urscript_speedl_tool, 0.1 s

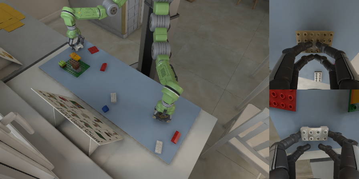R -388 886 1034, 0 100 1, -68 0 -73, 58, tips 19 -36 147, 18 38 147, -18 18 144, -18 -18 144. L 200 862 441, 0 100 0, 96 0 -28, 7, tips 18 11 146, 18 -12 146, -18 -6 144, -18 7 144. Base. Camera 919, 5 81 58, 100 -6 0

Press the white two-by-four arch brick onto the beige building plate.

speedl(in_tool([-0.002, 0.002, 0.015, 0.00, 0.00, 0.00]), a=5) # right
rq_move(163) # right
set_thumb([0.000, -0.041, 0.000]) # right
set_index([0.000, 0.060, 0.000]) # right
set_middle([0.000, 0.000, 0.000]) # right
set_ring([0.000, 0.000, 0.000]) # right
speedl(in_tool([0.000, 0.000, 0.000, 0.00, 0.00, 0.00]), a=5) # left
rq_move(255) # left
set_thumb([0.000, 0.010, 0.002]) # left
set_index([0.000, -0.010, 0.000]) # left
set_middle([0.000, -0.008, 0.009]) # left
set_ring([0.000, 0.000, 0.000]) # left
set_base([0.000, 0.000, 0.00])
